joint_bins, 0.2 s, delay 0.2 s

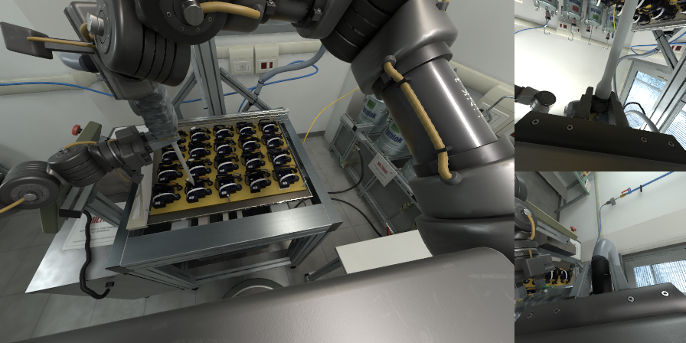R joints 115 -4 -77 101 -59 -39 -116, 516 215 1344, 67 68 -28, 29 10 95, 31. L joints 72 64 -86 123 4 7 76, 529 151 1167, 42 -91 -1, 91 42 1, 26. Torso joints 775. Base. Head -9 51. Camera 127 -12 1465, 62 -10 -78, -17 -99 0

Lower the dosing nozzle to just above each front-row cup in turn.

135 139 134 133 118 137 135 1 141 116 127 129 123 118 138 0 128 128 128 128 128 128
